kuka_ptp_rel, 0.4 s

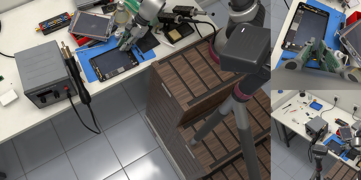R joints -41 29 129 97 25 40, 529 301 841, 2 57 -82, 100 -3 1, 16. Camera -67 586 1821, 35 -20 -91, -50 -87 0

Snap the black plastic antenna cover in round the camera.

PTP_REL {A1 -0.11, A2 -3.97, A3 7.24, A4 4.41, A5 0.25, A6 -6.86}
GRIP(88.1)
